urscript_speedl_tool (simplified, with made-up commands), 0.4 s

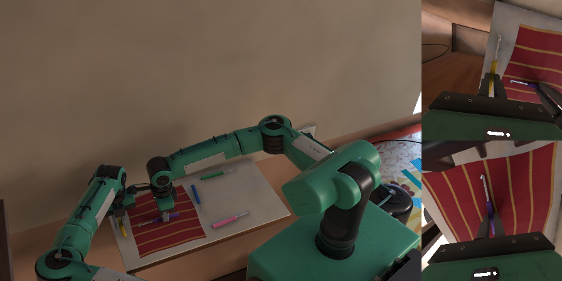R -147 1166 967, 1 100 1, -35 -1 94, 11. L -285 1148 923, 1 100 0, 90 -1 43, 11. Camera 1184, 0 65 76, 100 -1 0

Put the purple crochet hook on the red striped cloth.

right: speedl(in_tool([0.003, 0.000, 0.001, 0.00, 0.00, 0.00]), a=5)
right: rq_move(202)
left: speedl(in_tool([-0.001, -0.001, 0.000, 0.00, 0.00, 0.00]), a=5)
left: rq_move(235)
